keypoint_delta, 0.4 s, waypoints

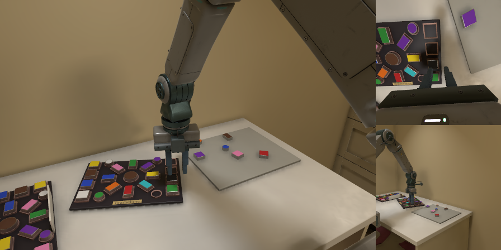R -31 416 573, 0 100 -1, 99 0 13, 28. Base. Camera 469, 0 45 89, 100 1 0

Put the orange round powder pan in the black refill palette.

R547502645500500496498501507 B500500500
